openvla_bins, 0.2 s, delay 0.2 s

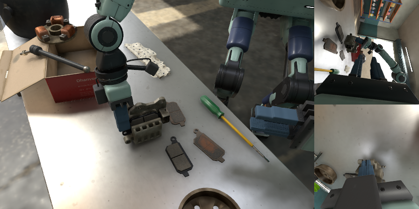R -82 48 609, 10 85 52, -37 -45 81, 3. L 205 29 505, -98 -17 13, 2 -67 -74, 26. Camera 529, 1 -67 -74

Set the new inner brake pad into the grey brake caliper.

126 127 127 128 128 128 48 128 128 128 128 128 128 70
